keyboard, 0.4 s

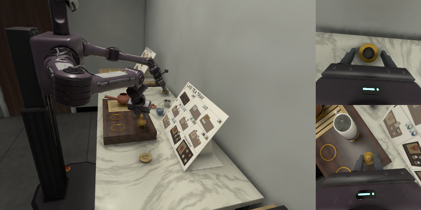R -52 478 860, 12 88 45, 97 0 -25, 28. L 103 562 1497, 51 85 14, 26 0 -96, 78. Base. Camera 596, 3 43 90, 100 -7 0

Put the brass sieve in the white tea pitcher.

R> a1 f9 x28 L> d1 f1 x54
